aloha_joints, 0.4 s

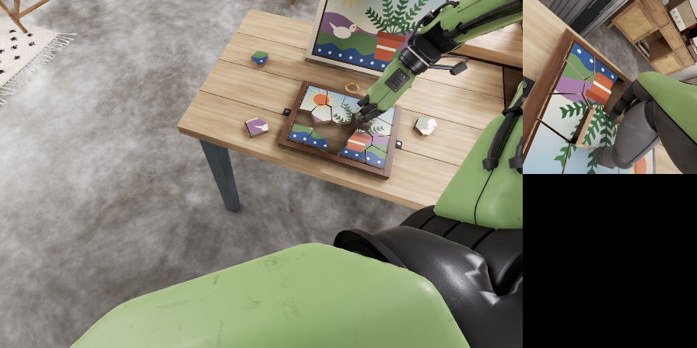R joints -61 129 78 60 8, 439 -402 52, 30 11 -95, -56 83 -8, 25, tips 15 19 124, 15 73 125, 6 44 63, -10 43 56. Torso joints 641. Base. Head -17 64. Camera 109 -19 575, 42 -13 -90, -30 -95 0
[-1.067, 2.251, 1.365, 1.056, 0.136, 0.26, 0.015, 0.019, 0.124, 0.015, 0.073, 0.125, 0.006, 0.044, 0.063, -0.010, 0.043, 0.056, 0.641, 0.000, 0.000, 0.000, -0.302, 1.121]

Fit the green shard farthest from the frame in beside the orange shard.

[-1.085, 2.273, 1.377, 1.049, 0.151, 0.10, 0.016, 0.031, 0.122, 0.017, 0.062, 0.123, 0.006, 0.044, 0.063, -0.010, 0.043, 0.055, 0.641, 0.000, 0.000, 0.000, -0.303, 1.121]
